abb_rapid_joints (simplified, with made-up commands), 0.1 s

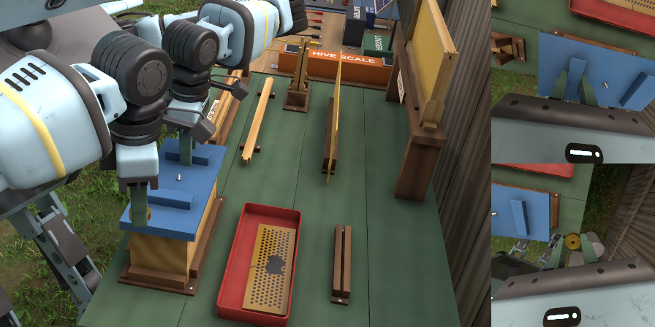R joints 139 26 -80 103 -69 103 -146, 440 -85 218, 0 0 -100, 73 -68 0, 28. L joints 140 43 -86 134 -68 92 -62, 336 146 145, 0 -1 -100, 42 -91 1, 23. Torso joints 358. Base. Camera 855 -493 698, -43 70 -57, 82 57 8
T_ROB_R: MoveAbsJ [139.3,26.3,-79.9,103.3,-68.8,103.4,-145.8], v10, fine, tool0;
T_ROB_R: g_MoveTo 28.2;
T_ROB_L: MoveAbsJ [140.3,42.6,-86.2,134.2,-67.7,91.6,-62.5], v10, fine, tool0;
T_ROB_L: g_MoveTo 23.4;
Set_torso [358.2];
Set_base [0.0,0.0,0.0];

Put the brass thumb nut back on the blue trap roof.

T_ROB_R: MoveAbsJ [139.4,26.2,-79.9,103.3,-68.8,103.5,-145.8], v10, fine, tool0;
T_ROB_R: g_MoveTo 0.0;
T_ROB_L: MoveAbsJ [140.2,42.8,-86.2,134.4,-67.8,91.5,-62.5], v10, fine, tool0;
T_ROB_L: g_MoveTo 43.3;
Set_base [-0.2,0.0,0.0];
